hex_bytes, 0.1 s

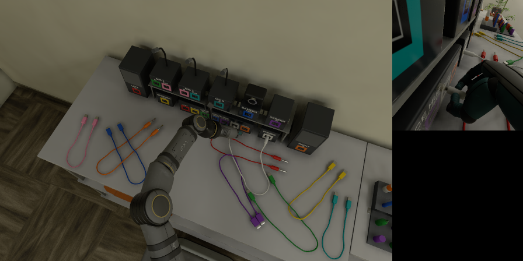R 128 976 460, 24 84 49, 90 1 -44, 0, tips 14 31 90, 15 49 92, 6 38 53. Base. Camera 1000, -1 91 42, 100 1 0

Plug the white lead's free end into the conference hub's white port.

8177F680F800800800FFF800800800800800800800800800800800800
